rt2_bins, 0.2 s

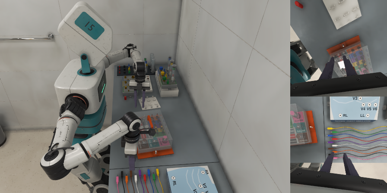R 339 -379 168, 0 0 -100, -2 -100 0, 39. L 348 111 129, 0 -25 -97, 100 -5 1, 37. Base. Camera 398 -1009 994, -1 82 -58, 100 3 2

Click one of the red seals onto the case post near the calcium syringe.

0 128 128 128 128 128 128 178 112 160 120 129 128 111 182 128 128 128
